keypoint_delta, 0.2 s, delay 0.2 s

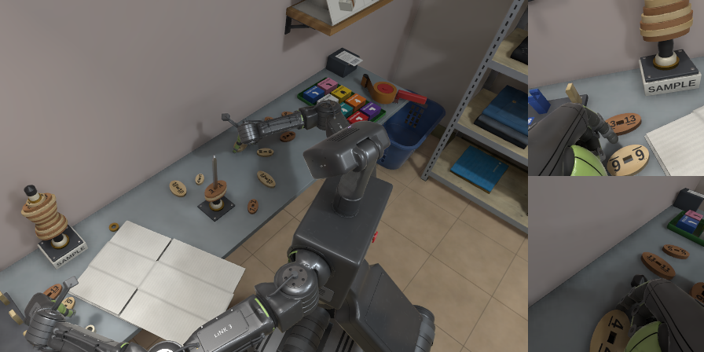R -25 1109 1164, -33 93 17, 47 0 88, 50, tips 15 2 125, 15 91 126, 6 44 69, -10 40 62, -21 40 55. L -485 1077 462, 14 93 35, 91 1 -42, 33, tips 15 -13 124, 15 -80 126, 7 -43 74, -10 -40 66, -21 -39 59. Base. Camera 1123, 4 74 67, 100 -6 0

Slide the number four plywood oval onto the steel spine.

R499465494508500503485500481t500511500i501490500m500500496r500500497l500500498 L500500500496500502504500498t500501500i500500500m500500500r500500500l500500500 B500500500
